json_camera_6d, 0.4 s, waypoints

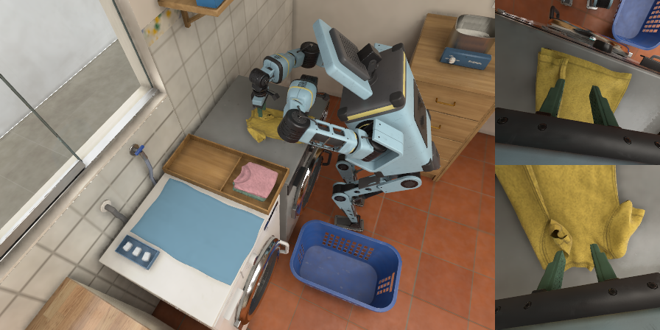R 73 -270 1508, 10 57 82, -34 79 -51, 40. L 284 -235 1470, 10 57 82, -35 79 -51, 40. Base. Camera 2023, -10 -57 -82
{"right": {"position": [0.073, -0.270, 1.508], "rotation": [0.934, 0.232, -0.271, -0.343, 0.791, -0.507], "gripper": 0.040}, "left": {"position": [0.284, -0.235, 1.470], "rotation": [0.933, 0.234, -0.274, -0.346, 0.790, -0.505], "gripper": 0.040}, "base": [0.000, 0.000, 0.000]}

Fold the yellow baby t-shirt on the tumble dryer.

{"right": {"position": [0.146, -0.282, 1.508], "rotation": [0.934, 0.231, -0.272, -0.342, 0.795, -0.501], "gripper": 0.040}, "left": {"position": [0.195, -0.166, 1.425], "rotation": [0.933, 0.228, -0.279, -0.345, 0.789, -0.509], "gripper": 0.043}, "base": [0.000, 0.000, 0.000]}
